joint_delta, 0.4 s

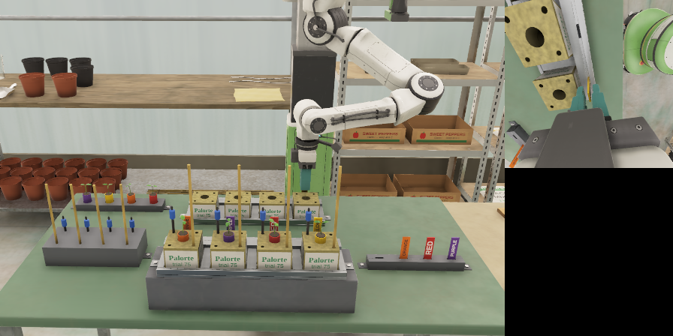R joints -58 67 118 128 -54 -84 11, 570 -57 84, 0 0 -100, -100 -2 0, 16. Torso joints 584. Base. Camera 1905 -155 738, -91 -4 -41, -5 100 0

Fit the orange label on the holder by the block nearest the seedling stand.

R501506489511490491496506 B500500500
